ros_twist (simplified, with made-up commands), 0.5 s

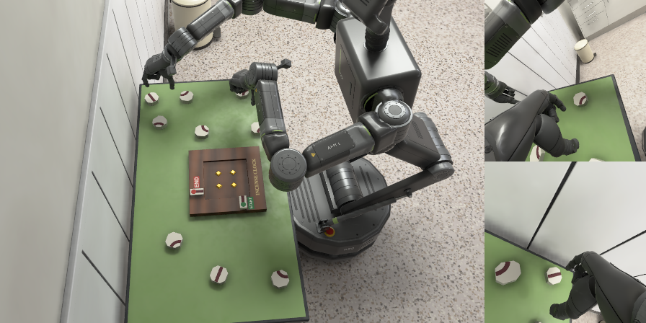R 702 -186 881, -1 0 -100, 96 -28 -1, 49, tips 15 3 124, 15 91 125, 6 44 74, -10 40 66, -21 39 60. L 410 -81 898, -1 0 -100, -41 91 1, 40, tips 15 -9 124, 16 -84 125, 6 -44 74, -10 -40 66, -22 -39 60. Camera 589 907 2027, -9 -54 -84, -99 16 1

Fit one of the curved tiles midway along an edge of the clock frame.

right_twist: {linear: {x: 0.059, y: -0.011, z: -0.064}, angular: {x: 0.01, y: -0.01, z: -0.06}}
right_gripper: {position: 0.050}
right_thumb: {thumb_x: 0.000, thumb_y: 0.000, thumb_z: 0.000}
right_index: {index_x: 0.000, index_y: 0.000, index_z: 0.000}
right_middle: {middle_x: 0.000, middle_y: 0.000, middle_z: 0.000}
right_ring: {ring_x: 0.000, ring_y: 0.000, ring_z: 0.000}
right_little: {little_x: 0.000, little_y: 0.000, little_z: 0.000}
left_twist: {linear: {x: 0.004, y: -0.162, z: -0.095}, angular: {x: -0.01, y: 0.00, z: -0.56}}
left_gripper: {position: 0.040}
left_thumb: {thumb_x: 0.000, thumb_y: 0.000, thumb_z: 0.000}
left_index: {index_x: 0.000, index_y: 0.000, index_z: 0.000}
left_middle: {middle_x: 0.000, middle_y: 0.000, middle_z: 0.000}
left_ring: {ring_x: 0.000, ring_y: 0.000, ring_z: 0.000}
left_little: {little_x: 0.000, little_y: 0.000, little_z: 0.000}
